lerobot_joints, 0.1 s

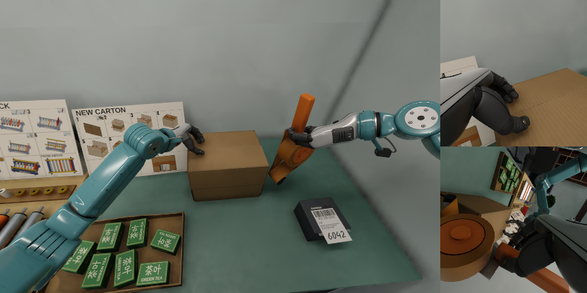R joints 54 66 -46 108 115 -45 -122, 528 -218 319, 82 34 -45, -44 89 -12, 16, tips 18 30 124, 21 61 125, 4 60 125. L joints 42 22 -36 100 29 -63 57, 580 66 212, 13 -56 -82, -99 -9 -10, 40, tips 17 -21 124, 21 -75 125, 4 -77 125. Torso joints 335. Base. Head 0 44. Camera 140 0 635, 72 0 -69, 0 -100 0
{"right_j1.pos": 54.1, "right_j2.pos": 66.0, "right_j3.pos": -45.8, "right_j4.pos": 108.2, "right_j5.pos": 114.8, "right_j6.pos": -45.1, "right_j7.pos": -121.6, "right_grip.pos": 17, "right_thumb_x.pos": 17.6, "right_thumb_y.pos": 29.9, "right_thumb_z.pos": 124.2, "right_index_x.pos": 21.1, "right_index_y.pos": 61.3, "right_index_z.pos": 125.4, "right_middle_x.pos": 4.3, "right_middle_y.pos": 60.4, "right_middle_z.pos": 124.8, "left_j1.pos": 41.6, "left_j2.pos": 21.9, "left_j3.pos": -35.8, "left_j4.pos": 100.3, "left_j5.pos": 29.1, "left_j6.pos": -63.0, "left_j7.pos": 57.4, "left_grip.pos": 42, "left_thumb_x.pos": 17.2, "left_thumb_y.pos": -20.9, "left_thumb_z.pos": 123.8, "left_index_x.pos": 21.0, "left_index_y.pos": -75.4, "left_index_z.pos": 125.1, "left_middle_x.pos": 4.2, "left_middle_y.pos": -76.9, "left_middle_z.pos": 124.9, "t1.pos": 334.9, "forward.pos": 0.0, "left.pos": 0.0, "turn_left.pos": 0.0, "pan.pos": 0.0, "tilt.pos": 44.0}

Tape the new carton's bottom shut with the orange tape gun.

{"right_j1.pos": 54.9, "right_j2.pos": 66.8, "right_j3.pos": -44.3, "right_j4.pos": 106.3, "right_j5.pos": 111.1, "right_j6.pos": -39.5, "right_j7.pos": -117.9, "right_grip.pos": 1, "right_thumb_x.pos": 15.4, "right_thumb_y.pos": 55.9, "right_thumb_z.pos": 114.2, "right_index_x.pos": 20.3, "right_index_y.pos": 43.5, "right_index_z.pos": 118.1, "right_middle_x.pos": 4.7, "right_middle_y.pos": 52.9, "right_middle_z.pos": 121.7, "left_j1.pos": 41.5, "left_j2.pos": 21.8, "left_j3.pos": -36.0, "left_j4.pos": 99.8, "left_j5.pos": 29.1, "left_j6.pos": -62.8, "left_j7.pos": 57.3, "left_grip.pos": 45, "left_thumb_x.pos": 15.3, "left_thumb_y.pos": -18.3, "left_thumb_z.pos": 124.5, "left_index_x.pos": 20.9, "left_index_y.pos": -75.5, "left_index_z.pos": 125.1, "left_middle_x.pos": 3.7, "left_middle_y.pos": -77.8, "left_middle_z.pos": 125.4, "t1.pos": 334.7, "forward.pos": 0.0, "left.pos": -0.1, "turn_left.pos": 0.0, "pan.pos": 0.1, "tilt.pos": 44.0}
